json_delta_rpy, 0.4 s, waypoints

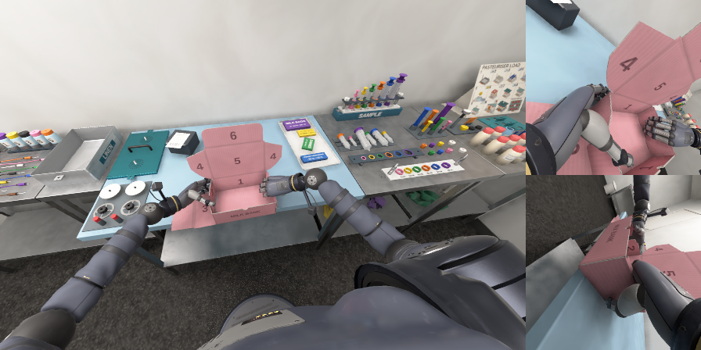R 509 -191 885, 53 7 -84, 9 99 13, 13, tips 12 32 123, 21 60 125, 4 61 124, -12 62 121, -28 64 110. L 560 20 926, -22 -95 -21, -96 18 22, 96, tips 16 23 117, 21 -116 118, 4 -117 119, -13 -117 116, -28 -114 95. Base. Head -19 50. Camera 123 -25 1492, 61 -21 -76, -33 -94 0

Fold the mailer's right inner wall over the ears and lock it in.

{"right": {"position": {"x": 4.4, "y": -4.5, "z": -2.6}, "rotation": {"roll": -5.6, "pitch": 0.9, "yaw": -1.8}, "grip": 0.10, "thumb": {"thumb_x": 3.0, "thumb_y": -2.0, "thumb_z": 1.0}, "index": {"index_x": 0.0, "index_y": -6.5, "index_z": 1.0}, "middle": {"middle_x": 0.0, "middle_y": -6.9, "middle_z": 1.0}, "ring": {"ring_x": 0.0, "ring_y": -7.5, "ring_z": 1.0}, "little": {"little_x": 0.3, "little_y": -10.4, "little_z": 0.1}}, "left": {"position": {"x": -0.1, "y": -0.4, "z": -0.8}, "thumb": {"thumb_x": -0.7, "thumb_y": -0.8, "thumb_z": 0.0}, "index": {"index_x": 0.0, "index_y": 0.5, "index_z": 0.1}, "middle": {"middle_x": 0.0, "middle_y": -0.1, "middle_z": 0.3}, "ring": {"ring_x": 0.1, "ring_y": 0.3, "ring_z": 0.0}, "little": {"little_x": 0.1, "little_y": -0.2, "little_z": -0.1}}, "head": {"pan": 0.1, "tilt": 0.0}}
